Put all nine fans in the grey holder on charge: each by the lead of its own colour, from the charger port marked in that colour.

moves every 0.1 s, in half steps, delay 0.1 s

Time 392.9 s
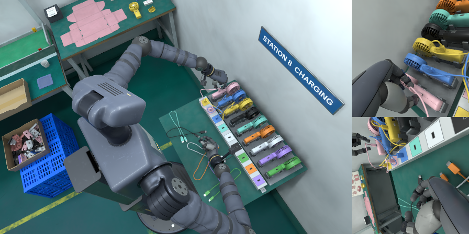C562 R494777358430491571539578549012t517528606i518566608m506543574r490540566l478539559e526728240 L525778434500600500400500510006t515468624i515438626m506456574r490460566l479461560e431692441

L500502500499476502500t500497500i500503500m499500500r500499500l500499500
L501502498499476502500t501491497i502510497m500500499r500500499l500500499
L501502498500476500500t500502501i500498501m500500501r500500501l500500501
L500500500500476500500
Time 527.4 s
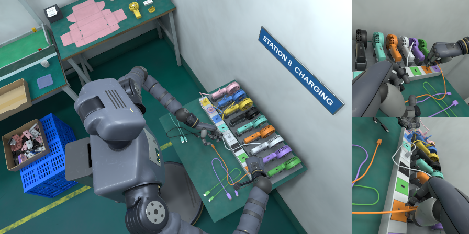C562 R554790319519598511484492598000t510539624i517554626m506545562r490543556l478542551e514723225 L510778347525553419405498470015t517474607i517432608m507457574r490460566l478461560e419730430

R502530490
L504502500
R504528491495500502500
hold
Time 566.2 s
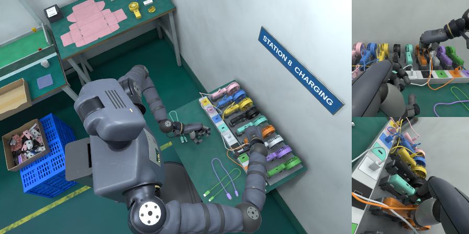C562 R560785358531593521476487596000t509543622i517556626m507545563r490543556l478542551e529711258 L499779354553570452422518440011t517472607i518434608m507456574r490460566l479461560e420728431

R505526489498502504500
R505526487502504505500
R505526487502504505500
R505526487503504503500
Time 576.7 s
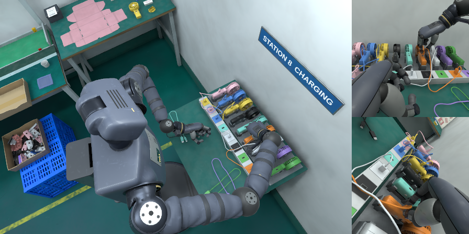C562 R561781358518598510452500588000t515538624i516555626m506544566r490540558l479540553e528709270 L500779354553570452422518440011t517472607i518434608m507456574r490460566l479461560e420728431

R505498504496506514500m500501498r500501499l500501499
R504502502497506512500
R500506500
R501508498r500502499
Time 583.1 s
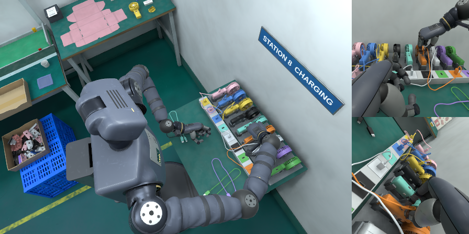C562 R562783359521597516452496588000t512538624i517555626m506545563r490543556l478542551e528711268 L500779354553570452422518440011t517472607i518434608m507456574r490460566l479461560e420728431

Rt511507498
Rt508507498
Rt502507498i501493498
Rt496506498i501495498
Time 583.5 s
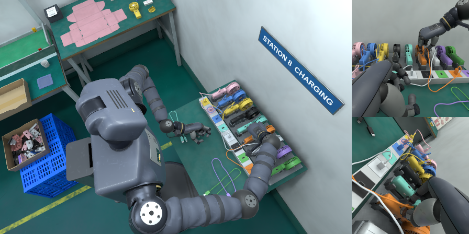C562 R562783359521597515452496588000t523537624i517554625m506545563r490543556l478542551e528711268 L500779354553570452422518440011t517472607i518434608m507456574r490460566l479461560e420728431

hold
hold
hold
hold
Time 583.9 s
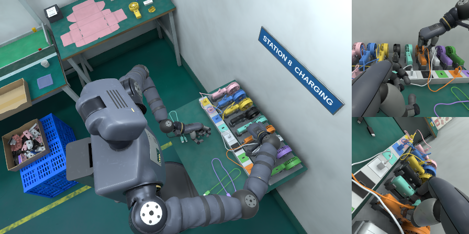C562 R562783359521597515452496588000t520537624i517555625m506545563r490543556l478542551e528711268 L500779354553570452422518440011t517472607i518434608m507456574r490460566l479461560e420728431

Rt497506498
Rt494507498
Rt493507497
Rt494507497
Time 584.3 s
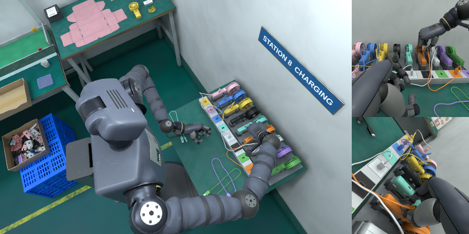C562 R562783359521597515452496588000t518537624i517555625m506545563r490543556l478542551e528711268 L500779354553570452422518440011t517472607i518434608m507456574r490460566l479461560e420728431

hold
Rt501506498
hold
hold
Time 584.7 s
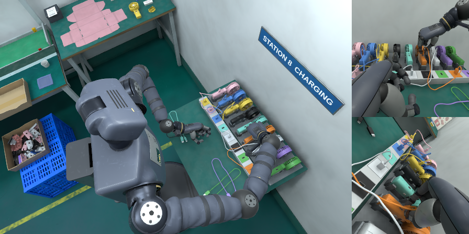C562 R562783359521597516452496588000t513538623i517555625m506545563r490543556l478542551e528711268 L500779354553570452422518440011t517472607i518434608m507456574r490460566l479461560e420728431

hold
R501500498499512497500t504505499
R498500499500522496500t505505499
R496500498502526496500e511480479
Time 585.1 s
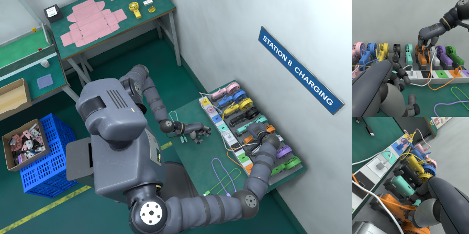C562 R562783359522597514455497589000t514538624i517555625m506545563r490543556l478542551e528711267 L500779354553570452422518440011t517472607i518434608m507456574r490460566l479461560e420728431

R496502498502526496500t503506498
R498504499501516498500t501506498
R498506499t500506498
hold
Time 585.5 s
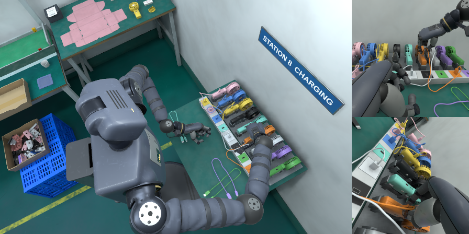C562 R562783359527596511471497596000t517537624i517555625m506545563r490543556l478542551e530707264 L500779354553570452422518440011t517472607i518434608m507456574r490460566l479461560e420728431

R500504500500500500500
hold
hold
R499502497500490500500
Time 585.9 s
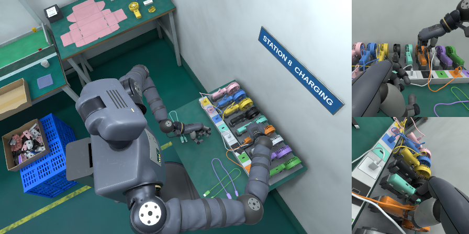C562 R562783359527596511471497596000t516538624i517555625m506545563r490543556l478542551e530707264 L500779354553570452422518440011t517472607i518434608m507456574r490460566l479461560e420728431

R499502497500482500500
R501502498500480500500
R501504498499482502500
R501504498499488502500
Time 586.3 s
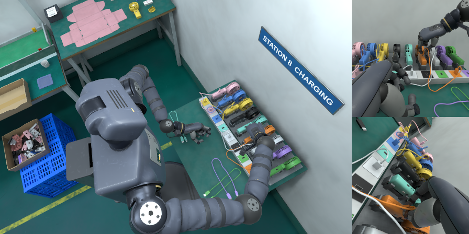C562 R562783359526596514462497592000t516537624i517555625m506545563r490543556l478542551e529709264 L500779354553570452422518440011t517472607i518434608m507456574r490460566l479461560e420728431

hold
hold
Rt501508499
Rt502515497
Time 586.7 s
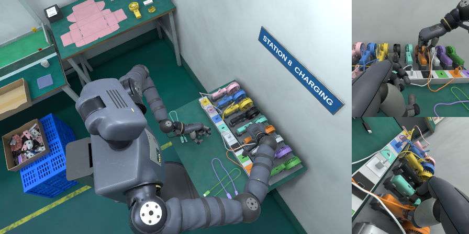C562 R562783359524596515457497590000t516537624i517555625m506545563r490543556l478542551e529710265 L500779354553570452422518440011t517472607i518434608m507456574r490460566l479461560e420728431

hold
R500506500t502513496i501492497
Rt503510496i501489496
Rt504509497
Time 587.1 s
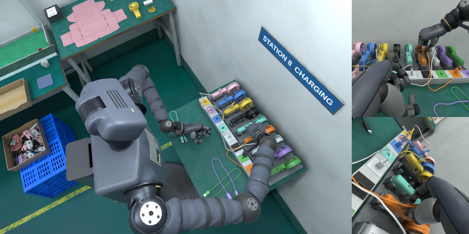C562 R562783359525596515457497590000t515542624i517558626m506545563r490543556l478542551e529710265 L500779354553570452422518440011t517472607i518434608m507456574r490460566l479461560e420728431

R498504499t504508497
hold
hold
Rt502511496i503493498
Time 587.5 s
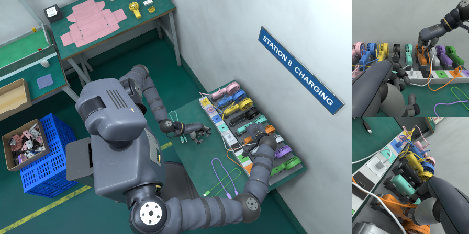C562 R562783359524596515457497590000t516541624i516558626m506545563r490543556l478542551e529710265 L500779354553570452422518440011t517472607i518434608m507456574r490460566l479461560e420728431

Rt503516493i503491497
hold
Rt504513494i501489496
Rt504510495i500487495
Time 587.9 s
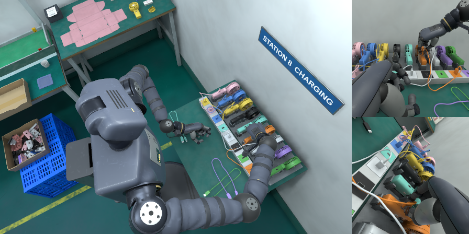C562 R562783359524596515457497590000t516544623i519560626m506545563r490543556l478542551e529710265 L500779354553570452422518440011t517472607i518434608m507456574r490460566l479461560e420728431

Rt504509496
Rt504509496
hold
hold
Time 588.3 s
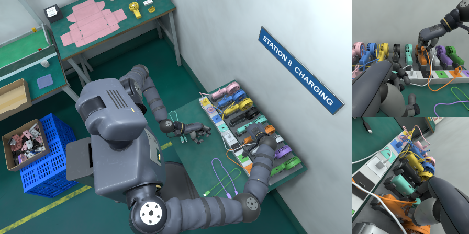C562 R562783359524596515457497590000t517544622i518560626m506545563r490543556l478542551e529710265 L500779354553570452422518440011t517472607i518434608m507456574r490460566l479461560e420728431

R501502498t503510496
hold
hold
hold
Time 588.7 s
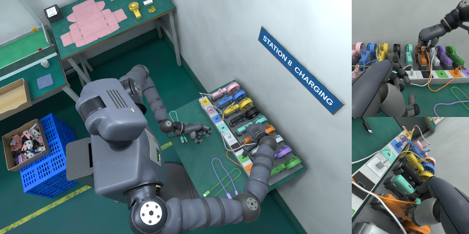C562 R562783359524596515457497590000t517543622i518560626m506545563r490543556l478542551e529710265 L500779354553570452422518440011t517472607i518434608m507456574r490460566l479461560e420728431

Ri502485494
hold
Rt502510496
hold
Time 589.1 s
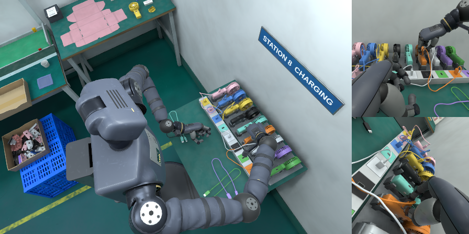C562 R562783359524596515457497590000t517543622i521559626m506545563r490543556l478542551e529710265 L500779354553570452422518440011t517472607i518434608m507456574r490460566l479461560e420728431

R501504498
Rt503510496
Rt504510496i499487495
hold
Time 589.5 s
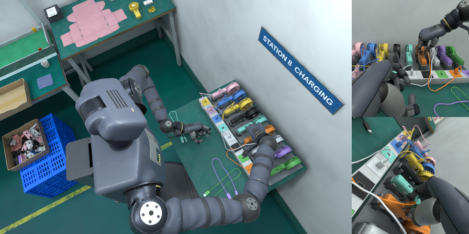C562 R562783359524596515457497590000t516543622i521559625m506545563r490543556l478542551e529710265 L500779354553570452422518440011t517472607i518434608m507456574r490460566l479461560e420728431

hold
R503502497502506505500
R506500496505514513500
R507500494508516516500
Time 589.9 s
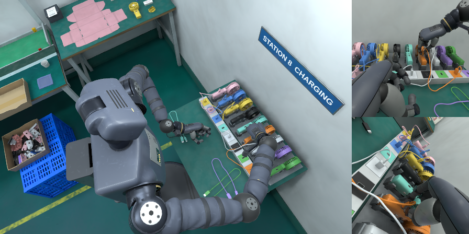C562 R562783359523596515459495591000t517543622i521559625m506545563r490543556l478542551e528711265 L500779354553570452422518440011t517472607i518434608m507456574r490460566l479461560e420728431

R507502494509516515500
R505504493507516514500
R505504493506516511500
R503504497504510506500
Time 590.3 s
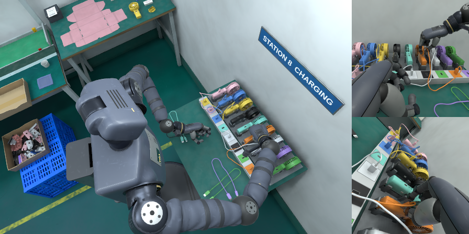C562 R563783358514597519471486595000t517543622i521559625m506545563r490543556l478542551e527713263 L500779354553570452422518440011t517472607i518434608m507456574r490460566l479461560e420728431

R501504498
hold
hold
hold
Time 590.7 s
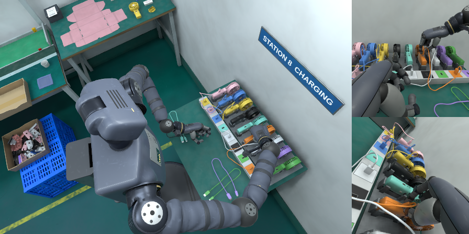C562 R563783358512597520476483596000t517543622i521559625m506545563r490543556l478542551e527714262 L500779354553570452422518440011t517472607i518434608m507456574r490460566l479461560e420728431

R502502496
hold
hold
hold
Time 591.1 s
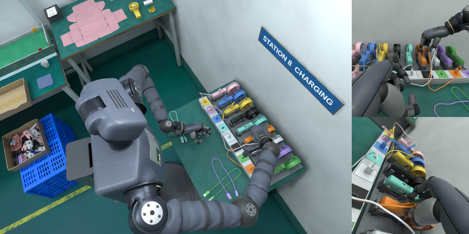C562 R563783358512597520476483596000t517543623i521559625m506545563r490543556l478542551e527714262 L500779354553570452422518440011t517472607i518434608m507456574r490460566l479461560e420728431

Rt499500500i500510500
Ri500511499
Rt498500500i499511499
R499498502t499500500i500505500
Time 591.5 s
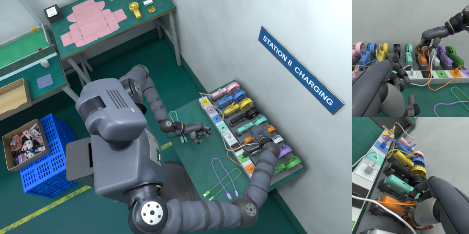C562 R563784357512597520476483596000t517543622i521566625m506545563r490543556l478542551e527714262 L500779354553570452422518440011t517472607i518434608m507456574r490460566l479461560e420728431

Ri500498501
Rt501500500i500496501
Ri500496500
hold
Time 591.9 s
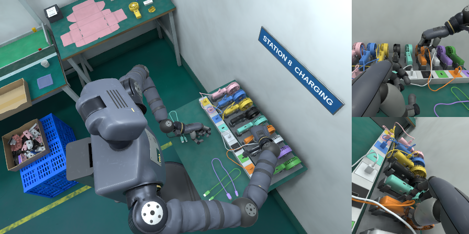C562 R563784357512597520476483596000t516543622i521568626m506545563r490543556l478542551e527714262 L500779354553570452422518440011t517472607i518434608m507456574r490460566l479461560e420728431

hold
Ri500499500
hold
R500498500499500502500
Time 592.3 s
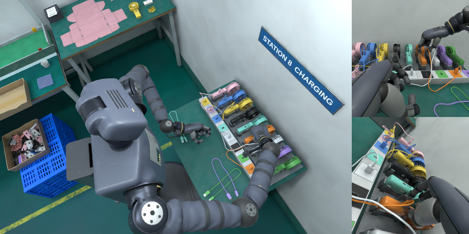C562 R563784357512597520476483596000t517543623i521566625m506545563r490543556l478542551e527714262 L500779354553570452422518440011t517472607i518434608m507456574r490460566l479461560e420728431

R500496500498500506500
R500492500496500509500
R500492500495500511500
R500492500495500511500
